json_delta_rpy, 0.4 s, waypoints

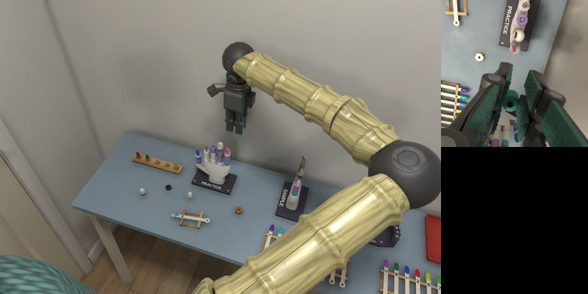R 726 -329 1087, 0 -1 -100, 95 -32 0, 17. Base. Camera -42 -338 1824, 67 5 -74, 8 -100 0

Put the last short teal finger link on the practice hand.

{"arm": {"position": {"x": 24.8, "y": 107.1, "z": -71.4}, "rotation": {"roll": 0.3, "pitch": -0.3, "yaw": 3.5}, "grip": 0.11}}
